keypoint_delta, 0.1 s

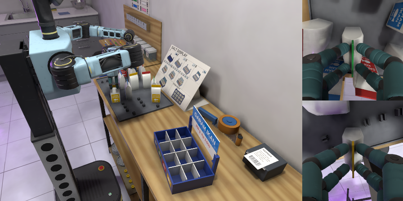R -233 642 1077, 0 100 0, 16 0 -99, 9, tips 19 -12 131, 19 12 131, -19 12 131, -19 -12 131. L -149 641 1360, 0 100 0, -84 0 -54, 9, tips 19 13 131, 19 -12 131, -19 -12 131, -19 12 131. Base. Camera 768, -1 57 82, 100 1 0

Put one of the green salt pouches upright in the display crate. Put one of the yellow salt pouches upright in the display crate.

R500500500501500493499500507t500503500i500495500m500495500r500504500 L500500500507500504493500496t500496500i500505500m500505500r500495500 B500500500
